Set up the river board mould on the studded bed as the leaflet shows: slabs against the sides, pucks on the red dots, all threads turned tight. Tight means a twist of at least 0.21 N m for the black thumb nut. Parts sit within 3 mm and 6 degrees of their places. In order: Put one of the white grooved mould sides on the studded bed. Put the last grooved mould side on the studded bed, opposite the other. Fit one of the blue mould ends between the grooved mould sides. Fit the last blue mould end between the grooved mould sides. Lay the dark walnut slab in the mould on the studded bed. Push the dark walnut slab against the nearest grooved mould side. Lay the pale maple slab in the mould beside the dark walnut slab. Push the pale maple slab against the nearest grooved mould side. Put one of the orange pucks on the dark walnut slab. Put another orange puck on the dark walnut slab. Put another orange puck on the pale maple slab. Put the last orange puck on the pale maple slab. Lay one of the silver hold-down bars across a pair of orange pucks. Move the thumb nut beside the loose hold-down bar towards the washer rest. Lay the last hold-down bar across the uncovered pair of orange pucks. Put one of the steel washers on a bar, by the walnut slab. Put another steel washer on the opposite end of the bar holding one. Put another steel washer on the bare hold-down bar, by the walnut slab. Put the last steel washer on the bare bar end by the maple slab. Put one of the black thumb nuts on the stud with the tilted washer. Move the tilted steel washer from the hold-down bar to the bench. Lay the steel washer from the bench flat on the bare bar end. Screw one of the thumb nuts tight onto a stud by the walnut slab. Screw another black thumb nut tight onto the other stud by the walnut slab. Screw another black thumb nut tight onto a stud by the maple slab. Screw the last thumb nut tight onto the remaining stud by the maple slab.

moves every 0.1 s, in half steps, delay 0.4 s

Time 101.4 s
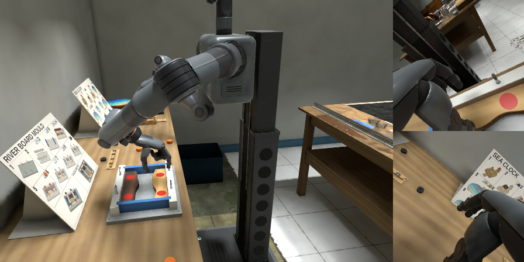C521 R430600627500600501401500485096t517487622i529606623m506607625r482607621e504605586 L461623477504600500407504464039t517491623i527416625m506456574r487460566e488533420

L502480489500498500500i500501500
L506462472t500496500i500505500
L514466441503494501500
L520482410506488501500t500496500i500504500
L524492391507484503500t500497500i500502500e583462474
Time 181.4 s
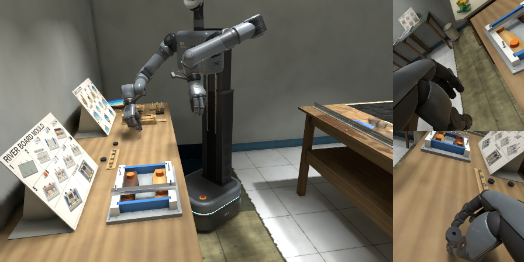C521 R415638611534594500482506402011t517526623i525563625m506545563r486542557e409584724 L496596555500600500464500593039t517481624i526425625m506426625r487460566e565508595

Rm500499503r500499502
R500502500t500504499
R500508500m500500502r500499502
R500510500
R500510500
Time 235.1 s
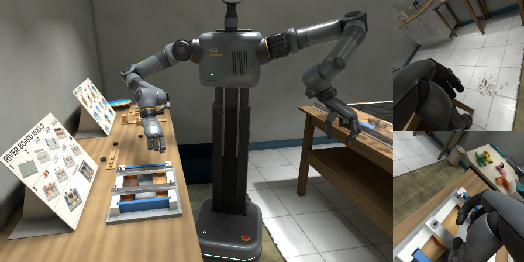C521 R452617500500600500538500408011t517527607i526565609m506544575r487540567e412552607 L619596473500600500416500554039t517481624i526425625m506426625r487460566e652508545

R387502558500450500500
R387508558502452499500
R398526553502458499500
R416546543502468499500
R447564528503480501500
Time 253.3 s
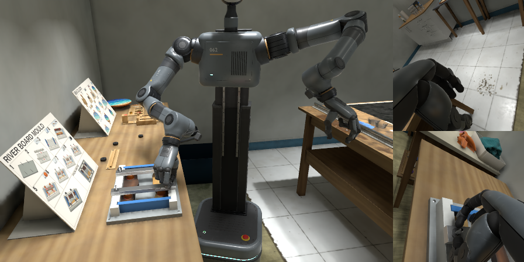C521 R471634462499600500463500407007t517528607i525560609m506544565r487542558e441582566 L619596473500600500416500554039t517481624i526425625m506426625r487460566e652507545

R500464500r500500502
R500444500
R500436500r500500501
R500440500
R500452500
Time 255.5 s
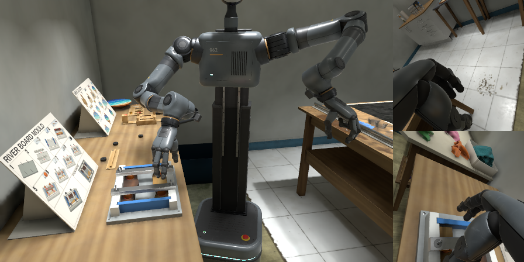C521 R471616462499600500463500407096t517488622i529606623m506602625r487540567e438579564 L619596473500600500416500554039t517481624i526425625m506426625r487460566e652507545

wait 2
R473500510500504500500t500513502i499490502m500494500e484494513
R443500523500510500500t500518502i498484501m500489500e469492530
R413500536502518499500t500517501i499485501m500488500e463492546
R394502546502524499500t500513500i499489500m500488500e463492556
R384502550500528500500t500513500i499488500m500488500e463490563
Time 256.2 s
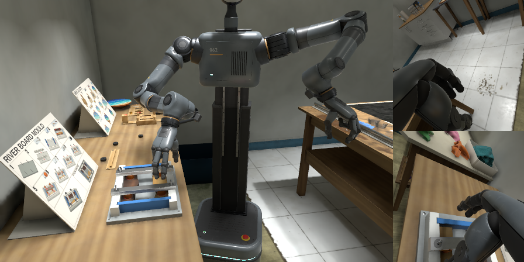C521 R469616463499600500462500408096t517490622i529603624m506605625r487540567e436578565 L619596473500600500416500554039t517481624i526425625m506426625r487460566e652507545

R384500553500532500500i499489500m500488500e467488563
R385500559500536500500i500496500m500488500e470488563
R388502567500536500500i500497500m500495500e473486564
R394502575501538502500t500498500i500499500e477486568
R399500583501540502500t500503500i500496500m500499500r500500499e482484567
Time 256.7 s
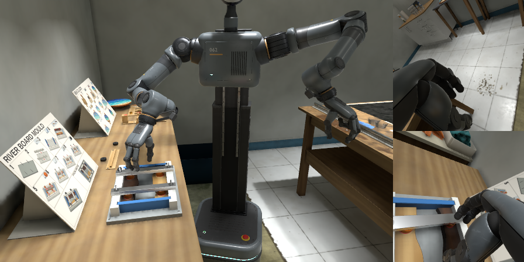C521 R441616475500600500441500419052t517514624i527580625m506585625r487540567e426576581 L619596473500600500416500554039t517481624i526425625m506426625r487460566e652507545

R406500591502542499500t500501500i500499500m500498500r500501500
R412500596502542499500t500503500i500498500r500500499
R421502602501542502500t500499500i500501500r500500501
R431502610501542502500t500499500m500499500
R440500616502542499500e505482580
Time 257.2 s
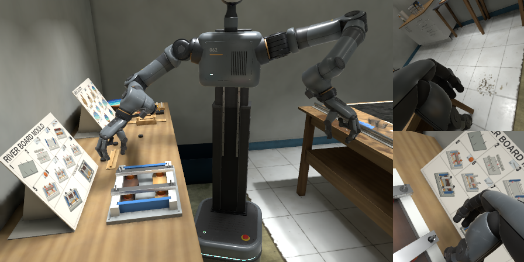C521 R412616496500600500416500446044t517517624i526576625m506579625r487540566e420572600 L619596473500600500416500554039t517481624i526425625m506426625r487460566e652507545

R448502621502542499500e513484582
R459502623503542501500e523490583
R468502626503540501500e532492584
R478502630503538501500e540492586
R486502631501538502500e549492585
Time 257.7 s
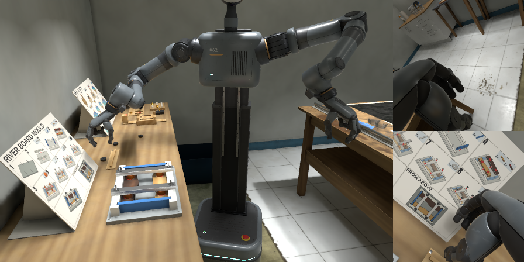C521 R394616527501600500402501482044t517516624i526577625m506577625r487540567e422568623 L619596473500600500416500554039t517481624i526425625m506426625r487460566e652507545

R493502631500536500500e558492584
R498506631502532499500e565490580
R499518623503528501500e565488570
R500536605503524501500e561490556
R500556569502516499500e541500530
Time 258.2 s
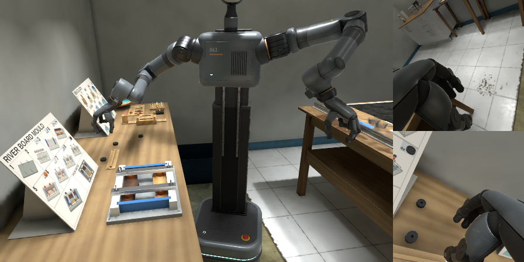C521 R388616561500600499402500518044t517516624i526577625m506577625r487540567e434565646 L619596473500600500416500554039t517481624i526425625m506426625r487460566e652507545

R500568533e520510508
R501562512e508514497
R501546502e503514493
R502524499e499508496
hold
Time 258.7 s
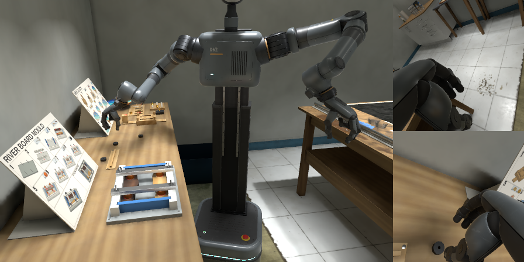C521 R388627585500600500406500535044t517516624i526577625m506577625r487540567e447564659 L619596473500600500416500554039t517481624i526425625m506426625r487460566e652507545

hold
R500500500500502500500
R498500501
R500502500
R501516502
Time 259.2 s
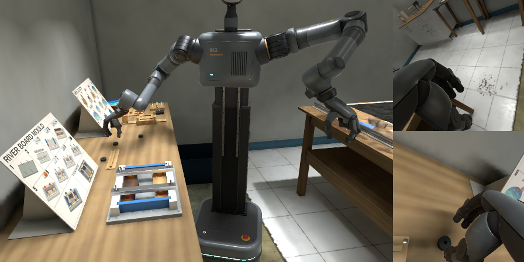C521 R388633585500600500406500535044t517516624i526577625m506577625r487540567e447566658 L619596473500600500416500554039t517481624i526425625m506426625r487460566e652508545

R501532502
R500538500
R503540501
R503534501
R500524500e498502497
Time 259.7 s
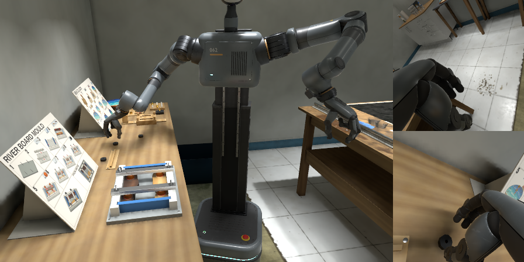C521 R388637585500600500407500536044t517516624i526577625m506577625r487540567e447567657 L619596473500600500416500554039t517481624i526425625m506426625r487460566e652508545

R500514500
hold
hold
hold
Rt500505500i499495500m500495500
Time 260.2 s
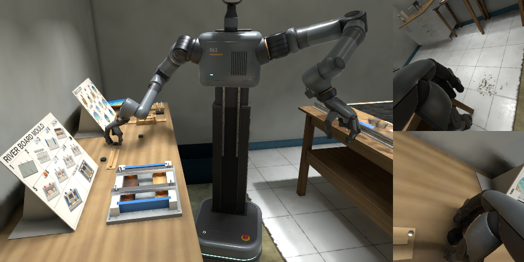C521 R388645585500600500407500536044t517516624i526577625m506577625r487540567e447569655 L619596473500600500416500554039t517481624i526425625m506426625r487460566e652507545

hold
Rt500505500i499494500m500495500
Rt500504500i499494500m500495500
Rt500504500i499494500m500495500
Rt500504500i499494500m500495500
Rt500504500i499494500m500495500
Rt500505500i499494500m500495500
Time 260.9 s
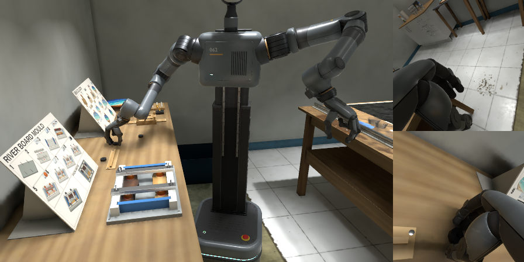C521 R388645585500600500407500536033t517521624i526571625m506571625r487540567e447570655 L619596473500600500416500554039t517481624i526425625m506426625r487460566e652507545

Rt500505500i499493500m500495500
Rt500502499i500497499m500499499
Rt501506498i500497498m500498498r500500498
Rt501511497i500496498m500497498r500500497
R500484500t501512497i500495498r500500497
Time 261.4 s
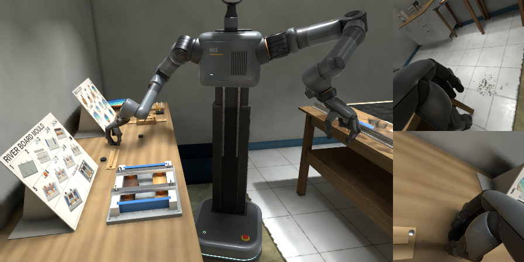C521 R388645585500600500407500536021t517526624i525563625m506564625r487540567e447570655 L619596473500600500416500554039t517481624i526425625m506426625r487460566e652507545

R498456501m500496499r500500497
R501424497498498501500i500494499r500500497
R503396491t501510498r500500497e494468516
R511394466500486500500m500495498r500500497e481468508
R523414432502464499500e468472495
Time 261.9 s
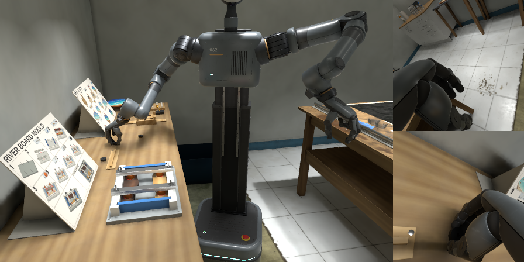C521 R388642585500600500407500536020t517527623i525562625m506564624r487540564e448568656 L619596473500600500416500554039t517481624i526425625m506426625r487460566e652507545

R529444409502448499500r500501497e458476484
R530474401500444500500e455482475
R533492404500442500500e457486471
R531500410500442500500r500501498e461488470
R529500414499442498500e463486469
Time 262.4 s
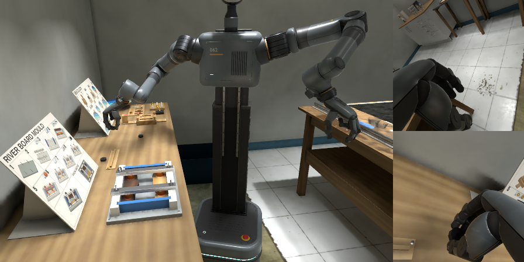C521 R392618575500600500402500518019t517527623i525562625m506564624r487541560e442560657 L619596473500600500416500554039t517481624i526425625m506426625r487460566e652507545

R529500416499442498500e462482468
R527500417497442499500e462482465
R528502419497442499500e463480462
R526500420497444499500
R526500420499444498500
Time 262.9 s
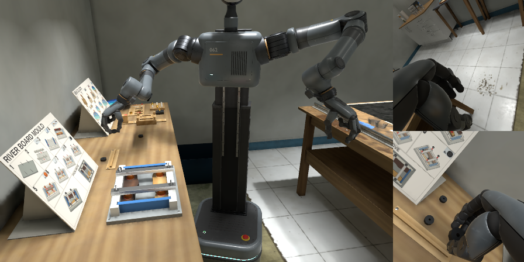C521 R401616550500600501407501463019t517527623i525562625m506564624r486542556e430556648 L619596473500600500416500554039t517481624i526425625m506426625r487460566e652507545

R527500417499442498500
R528500415497442499500
R531500413497442499500
R531500410499442498500
R532500407499444498500
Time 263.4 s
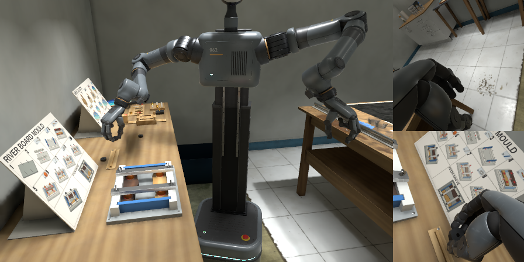C521 R408616528500600501439501420019t517527623i525562625m506564624r486542556e419550634 L619596473500600500416500554039t517481624i526425625m506426625r487460566e652507545

R531500405497446499500
R529504409497452499500
R529510416498460501500
R523520437500472500500
R513528465499486498500
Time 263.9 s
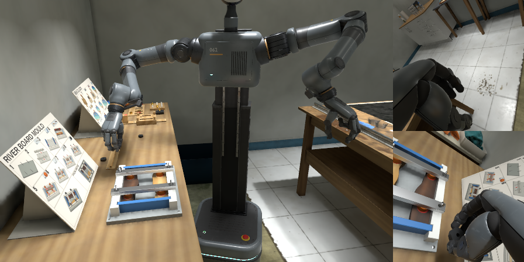C521 R417616503500600501489501401019t517527623i525562625m506564624r486542556e411546612 L619596473500600500416500554039t517481624i526425625m506426625r487460566e652507545

R506526487
R503514498
R500502500
hold
hold
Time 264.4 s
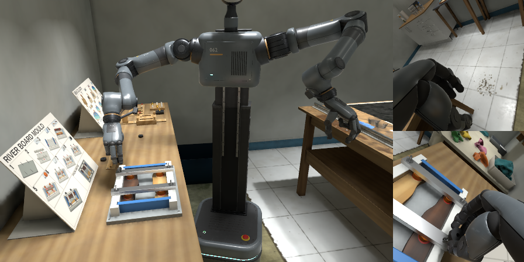C521 R422622487500600501516501401019t517527623i525562625m506564624r486542556e412555597 L619596473500600500416500554039t517481624i526425625m506426625r487460566e652507545

R500502500
R497504499
R497506499
R500508500
R500512500
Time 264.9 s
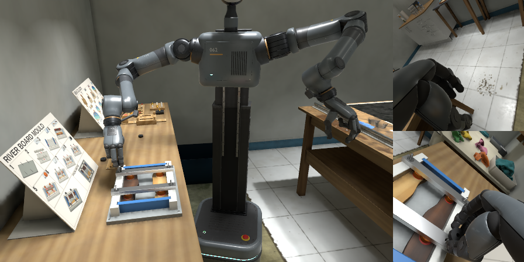C521 R423622487500600500516500401019t517527623i525562625m506564624r486542556e413555598 L619596473500600500416500554039t517481624i526425625m506426625r487460566e652507545

R500512500
R500510500
R500500500
hold
hold
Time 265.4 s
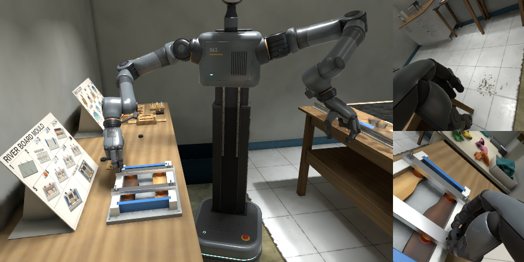C521 R422625487500600500516500401019t517527623i525562625m506564624r486542556e413557597 L619596473500600500416500554039t517481624i526425625m506426625r487460566e652507545

hold
hold
hold
hold
R498500501
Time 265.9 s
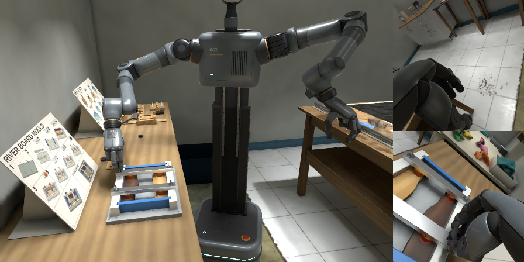C521 R422625487500600500516500401019t517527623i525562625m506564624r486542556e413557597 L619596473500600500416500554039t517481624i526425625m506426625r487460566e652507545

R496502501498500501500
R497502499t502510498i500493498m500496499r500501500
hold
R501502497
R502502499
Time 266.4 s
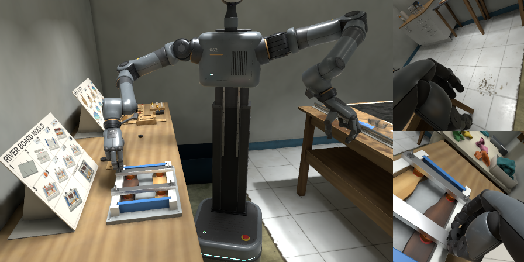C521 R422625487500600500516500401019t517527623i525562625m506564624r486542556e413557597 L619596473500600500416500554039t517481624i526425625m506426625r487460566e652507545

hold
R502502503
hold
R499502503
R497502502
